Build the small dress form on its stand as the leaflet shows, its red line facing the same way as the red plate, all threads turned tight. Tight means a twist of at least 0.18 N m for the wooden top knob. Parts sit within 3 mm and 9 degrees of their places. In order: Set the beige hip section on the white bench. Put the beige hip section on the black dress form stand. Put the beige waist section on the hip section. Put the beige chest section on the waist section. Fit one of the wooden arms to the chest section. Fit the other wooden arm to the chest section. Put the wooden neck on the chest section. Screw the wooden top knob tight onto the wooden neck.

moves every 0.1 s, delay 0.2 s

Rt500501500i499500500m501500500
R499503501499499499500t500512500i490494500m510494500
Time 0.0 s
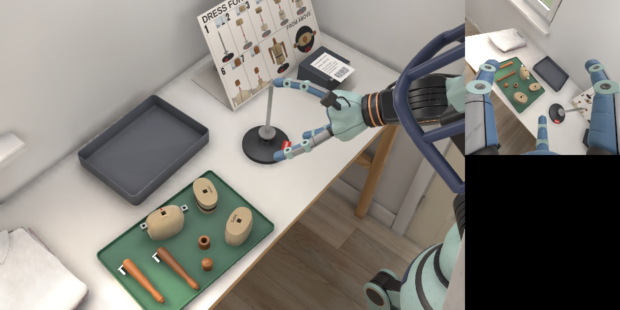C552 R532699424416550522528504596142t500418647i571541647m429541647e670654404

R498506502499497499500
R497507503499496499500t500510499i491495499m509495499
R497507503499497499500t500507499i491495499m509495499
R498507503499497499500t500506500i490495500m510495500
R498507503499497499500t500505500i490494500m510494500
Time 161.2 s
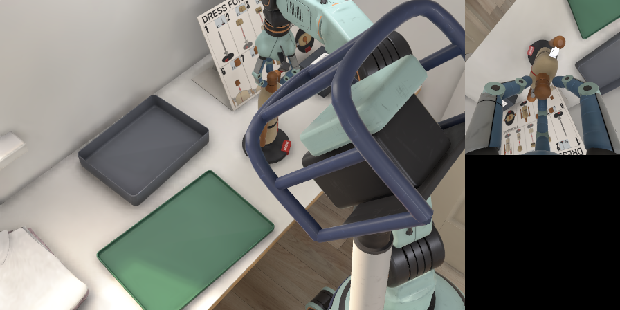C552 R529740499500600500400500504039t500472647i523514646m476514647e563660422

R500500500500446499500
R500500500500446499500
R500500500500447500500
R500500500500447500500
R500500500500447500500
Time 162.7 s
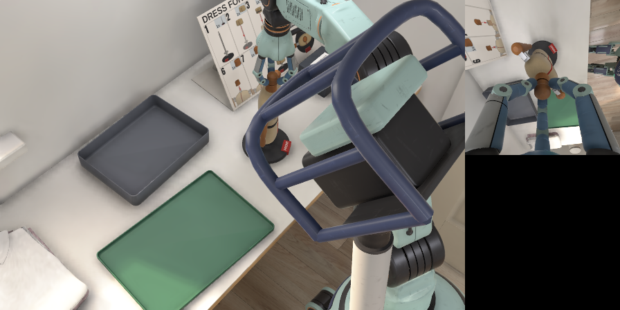C552 R529740499500600500511500401023t500481647i517510647m483510647e563660422

Rt500518491i478488487m522487487
R500499500500512500500t500514493i483491491m517490491
R500499500500534500500
R500500500500549500500
R500500500500552500500t500514493i482491490m518489489
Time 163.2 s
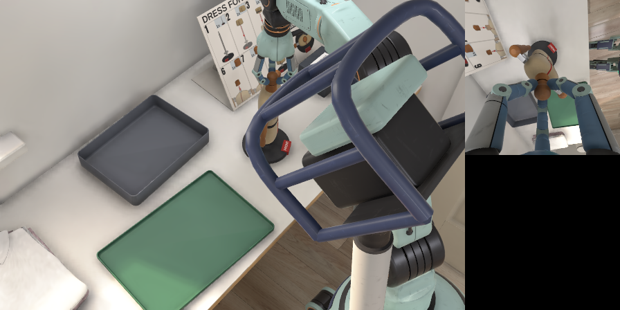C552 R529740499500600500486500401019t500483646i515508645m484509646e563660422

R500500500500554500500t500516492i480490488m520488488
R500500500500554500500t500518490i477488486m522486485
R500500500500554500500t500519490i476488485m523485485
R500500500501554500500
R500500500501554500500
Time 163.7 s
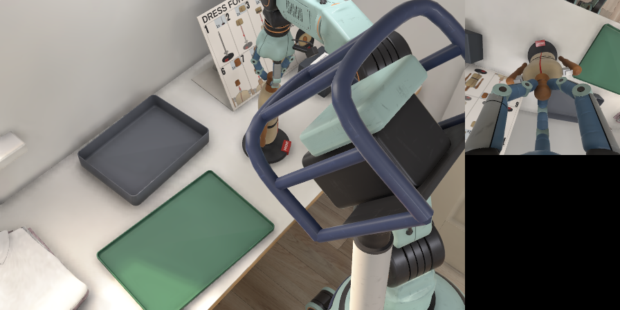C552 R529740499500600499409500459019t500483646i515508645m485509645e563660422

R499500500500554500500
R500500500500554501500
R500500500500554501500
R500500500500554500500
R500500501500554500500
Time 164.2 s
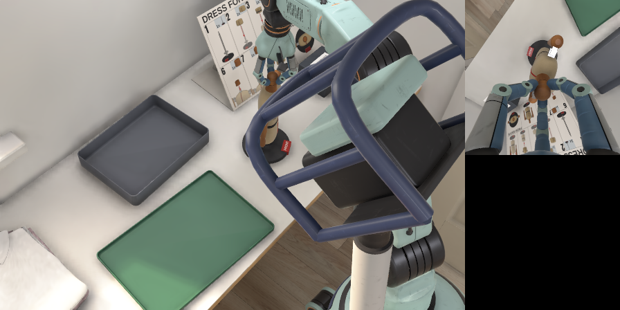C552 R529740499500600500418500558018t500483646i515508645m484509646e563660422

R500500501500554500500
R500500500500553500500
R500500500500553500500
R500500500500553500500
R501500500500553500500
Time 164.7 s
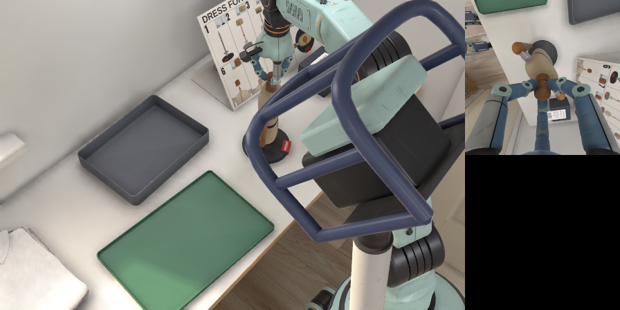C552 R529740499500600500507500600018t500483646i515508645m485509646e563660422

R501500500501554500500
R501500500501554500500
R500500500500554500500
R500500500500554500500
R501500500500553500500
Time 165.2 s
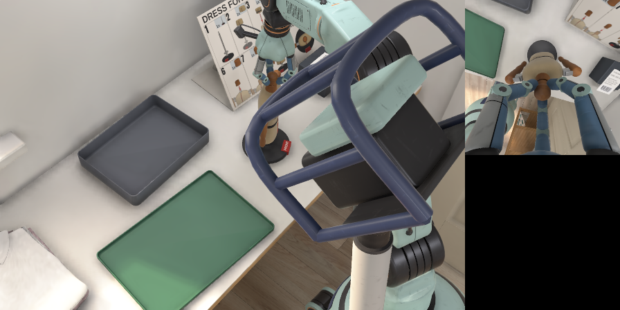C552 R529740499500600500589500545018t500483646i515508645m485509646e563660422

R501499500500553500500
R500499499500554500500
R500500499501555500500
R500499499501554500500
R500499499500541500500
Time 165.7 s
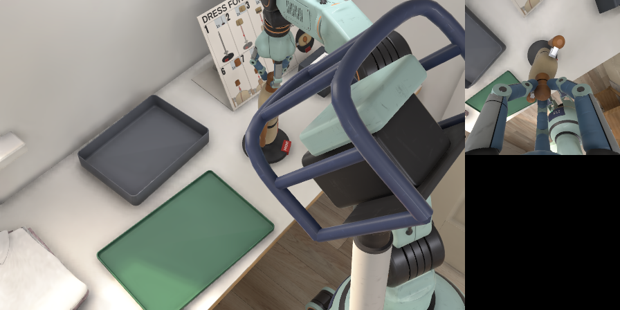C552 R529740500500600501579500438018t500483646i515508645m485509646e563660422

R500499500500520500500i476489485m522484484
hold
hold
hold
hold
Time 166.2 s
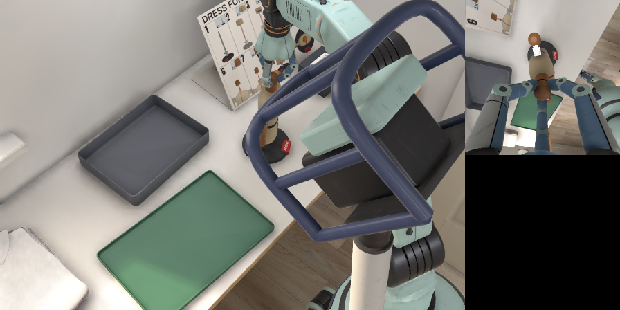C552 R529740500500600501559500419018t500483646i515508645m484508646e563660422

hold
hold
R500498499
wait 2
Rt500510495i487494493m512492493
Rt500500499i499500500m501500500
Rt500498500i502501500m498501500
Rt500496500i503502500m497502500
Rt500493500i506504500m494504500
R500500500t500492500i507505500m494504500
Rt500495501i505503501
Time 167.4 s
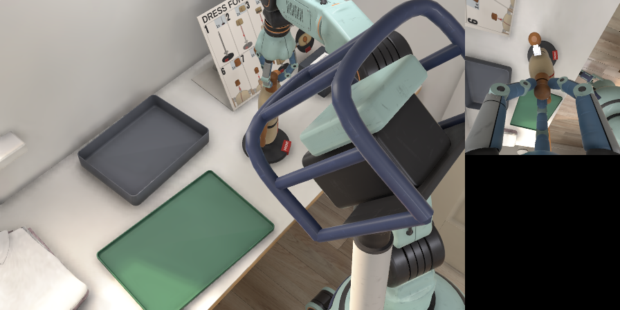C552 R529740499500600501559500419026t500479646i518510645m481510646e563659421

hold
R500500500500488500500
R500500500500466500500
R500499500499451500500
R500499500499447500500
